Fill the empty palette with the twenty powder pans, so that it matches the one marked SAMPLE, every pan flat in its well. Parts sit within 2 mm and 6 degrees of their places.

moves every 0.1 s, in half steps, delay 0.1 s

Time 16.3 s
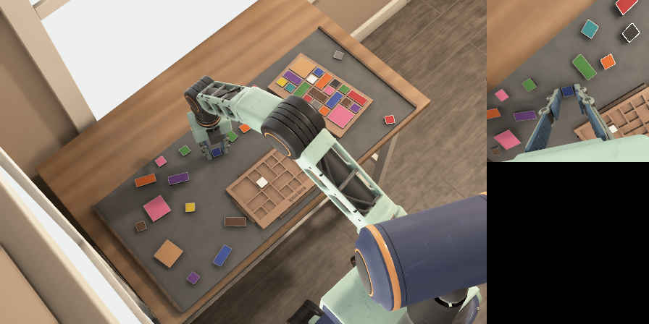C564 R455879438500600500594500534033e503755387

hold
R500500500500500500487
hold
hold
hold
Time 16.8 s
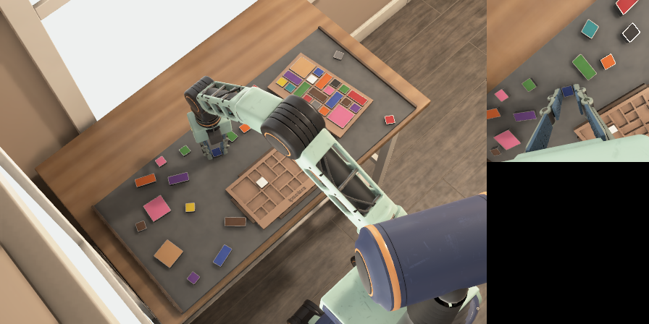C564 R455879438500600500594500534025e503755387

hold
R500500500500500500494
hold
hold
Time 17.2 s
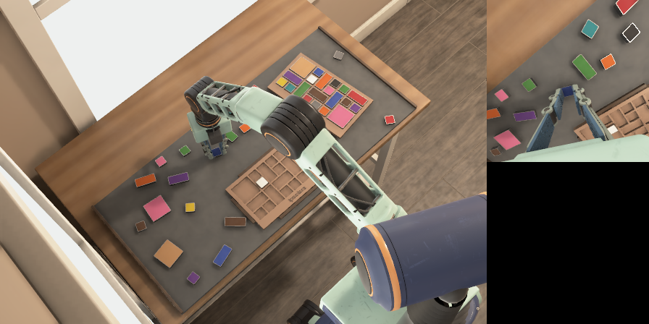C564 R455879438500600500594500534023e503755387

R500490500
R504478497
R516468489500494500500
R531464480500486500500
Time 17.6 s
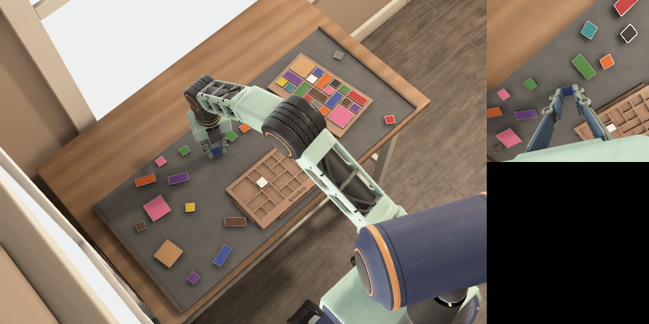C564 R455877438500600500594500534023e504754386

R548472466498480498500
R563486457498476498500
R570498453500472498500
R572504451500472500500
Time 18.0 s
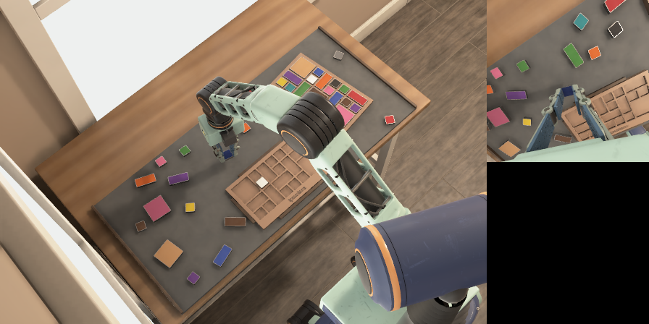C564 R465871431500600500588500547023e512745382

R562512455500474498500
R552516463498478498500
R530516478498486498500
R516512491500492498500
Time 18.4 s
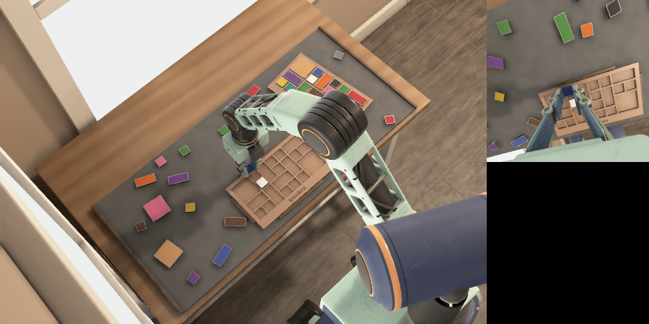C564 R479873422500600500577500563023e520738378

R505506497500496500500
hold
R500500500
hold
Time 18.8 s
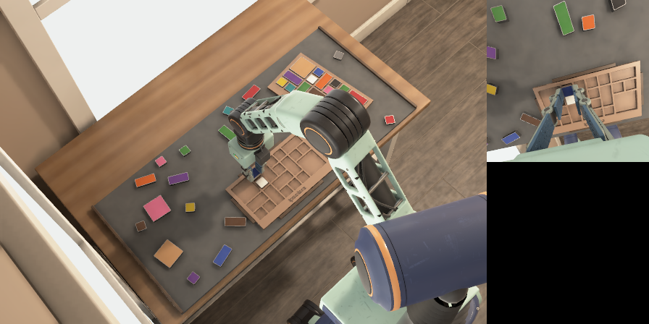C564 R481875420500600500575500566023e521738379

hold
R500508500
R500514500
R500514500
R500508498
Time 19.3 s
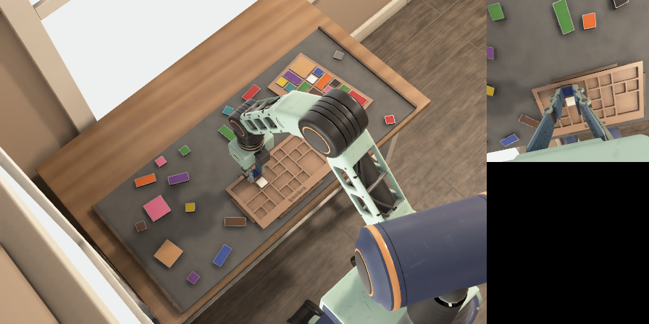C564 R481877420500600500575500566023e520739379

R500504500
hold
R500500500
hold
R500500500500500500510
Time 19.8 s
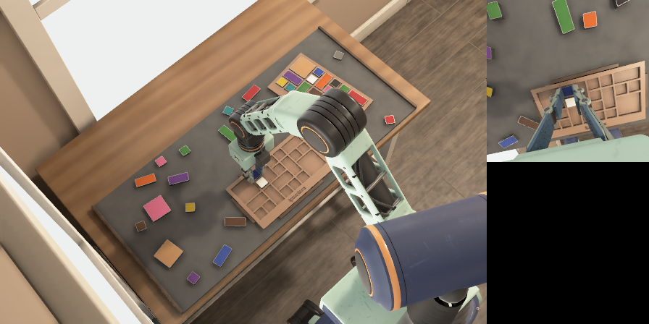C564 R481878420500600500575500566023e520739380

R500500500500500500509
hold
hold
hold
